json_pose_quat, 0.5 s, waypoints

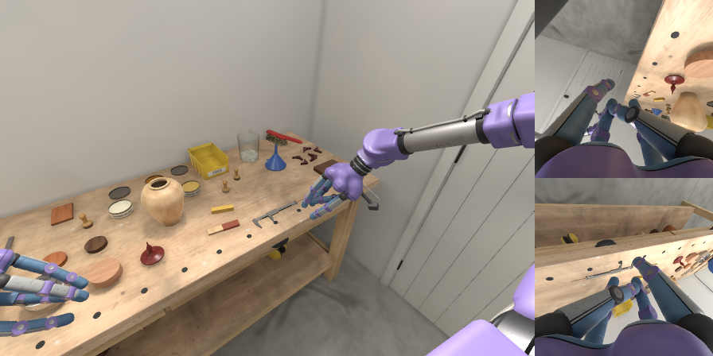R 558 -425 143, 25 49 -84, 44 72 54, 0, tips 0 27 161, 32 5 190, -1 36 190, -32 3 190. L 496 239 188, -5 -68 -73, 38 67 -64, 0, tips 0 -25 162, 32 -5 189, -1 -34 190, -32 -4 190. Camera 100 -36 667, 74 -34 -58, -41 -91 0
{"right": {"position": [0.558, -0.425, 0.143], "rotation": [0.056, 0.255, 0.924, 0.278], "gripper": 0.000, "thumb": [0.000, 0.027, 0.161], "index": [0.032, 0.005, 0.190], "middle": [-0.001, 0.036, 0.190], "ring": [-0.032, 0.003, 0.190]}, "left": {"position": [0.496, 0.239, 0.188], "rotation": [0.048, 0.189, 0.912, -0.361], "gripper": 0.000, "thumb": [0.000, -0.025, 0.162], "index": [0.032, -0.005, 0.189], "middle": [-0.001, -0.034, 0.190], "ring": [-0.032, -0.004, 0.190]}}

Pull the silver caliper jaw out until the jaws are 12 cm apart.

{"right": {"thumb": [0.000, 0.029, 0.160], "middle": [-0.001, 0.034, 0.190]}, "left": {"position": [0.501, 0.231, 0.186], "rotation": [0.043, 0.166, 0.911, -0.376], "thumb": [0.000, -0.030, 0.159], "index": [0.032, -0.006, 0.189], "middle": [-0.001, -0.032, 0.190]}}
